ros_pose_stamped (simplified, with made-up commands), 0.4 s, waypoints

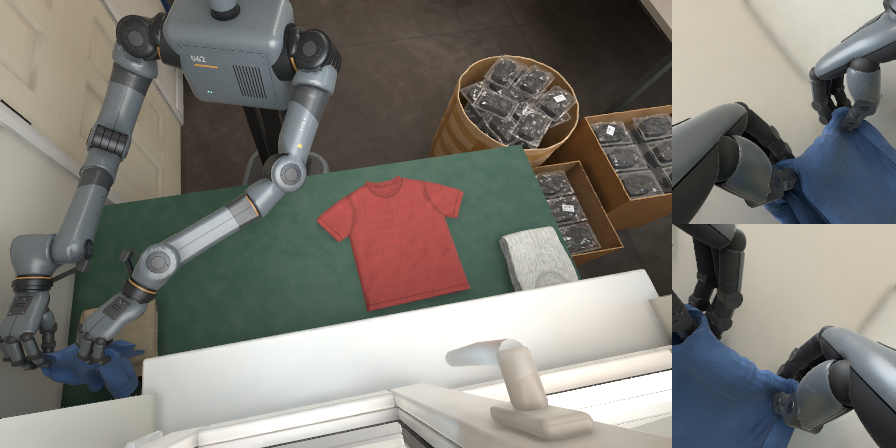R 834 -241 204, 68 14 -72, 70 16 69, 3, tips 17 42 121, 25 61 125, 6 60 125, -13 53 121. L 805 -134 211, 64 -29 -71, -65 28 -70, 1, tips 16 -41 122, 25 -59 125, 6 -60 126, -13 -52 122. Base. Camera 768 350 974, -37 -4 -93, -13 99 1
right_pose: {position: {x: 0.8337, y: -0.2408, z: 0.2043}, orientation: {x: 0.579, y: 0.724, z: 0.290, w: 0.238}}
right_gripper: {position: 0.0025}
right_thumb: {thumb_x: 0.0171, thumb_y: 0.0418, thumb_z: 0.1211}
right_index: {index_x: 0.0248, index_y: 0.0614, index_z: 0.1252}
right_middle: {middle_x: 0.0056, middle_y: 0.0603, middle_z: 0.1249}
right_ring: {ring_x: -0.0131, ring_y: 0.0532, ring_z: 0.1210}
left_pose: {position: {x: 0.8049, y: -0.1336, z: 0.2110}, orientation: {x: -0.506, y: 0.774, z: -0.320, w: 0.206}}
left_gripper: {position: 0.0013}
left_thumb: {thumb_x: 0.0163, thumb_y: -0.0413, thumb_z: 0.1222}
left_index: {index_x: 0.0245, index_y: -0.0586, index_z: 0.1253}
left_middle: {middle_x: 0.0056, middle_y: -0.0595, middle_z: 0.1256}
left_ring: {ring_x: -0.0130, ring_y: -0.0525, ring_z: 0.1217}
base: {forward: 0.0000, left: 0.0000, turn_left: 0.000}

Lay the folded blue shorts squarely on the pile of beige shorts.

right_pose: {position: {x: 0.8483, y: -0.2475, z: 0.2027}, orientation: {x: 0.574, y: 0.723, z: 0.298, w: 0.243}}
right_gripper: {position: 0.0000}
right_thumb: {thumb_x: 0.0219, thumb_y: 0.0699, thumb_z: 0.1060}
right_index: {index_x: 0.0228, index_y: 0.0380, index_z: 0.1150}
right_middle: {middle_x: 0.0056, middle_y: 0.0481, middle_z: 0.1193}
right_ring: {ring_x: -0.0133, ring_y: 0.0540, ring_z: 0.1210}
left_pose: {position: {x: 0.8187, y: -0.1406, z: 0.2080}, orientation: {x: -0.503, y: 0.770, z: -0.330, w: 0.211}}
left_gripper: {position: 0.0000}
left_thumb: {thumb_x: 0.0215, thumb_y: -0.0731, thumb_z: 0.1051}
left_index: {index_x: 0.0225, index_y: -0.0349, index_z: 0.1144}
left_middle: {middle_x: 0.0056, middle_y: -0.0456, middle_z: 0.1189}
left_ring: {ring_x: -0.0131, ring_y: -0.0502, ring_z: 0.1208}
